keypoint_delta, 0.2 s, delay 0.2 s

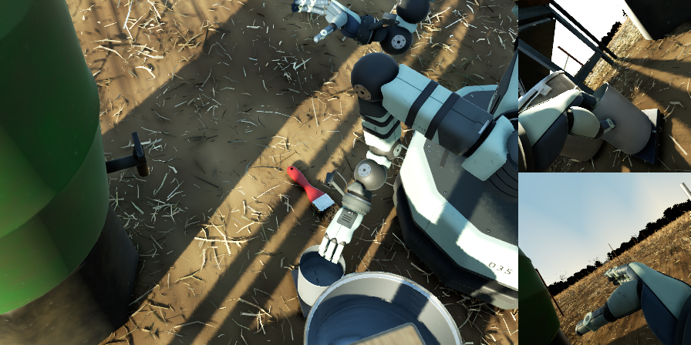R 114 734 939, -90 -4 -44, -42 -25 87, 81, tips 13 -10 103, 18 89 104, 3 90 105, -11 90 102. L 172 1093 577, -19 93 -32, 47 37 80, 0, tips 13 -35 104, 20 -46 104, 5 -43 105, -10 -48 102. Camera 1194, 1 81 59, 100 -2 0

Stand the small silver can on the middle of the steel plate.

R500500500500500500500500500 L500501500500499500500499500t499500500i500500500m500500500r500499500
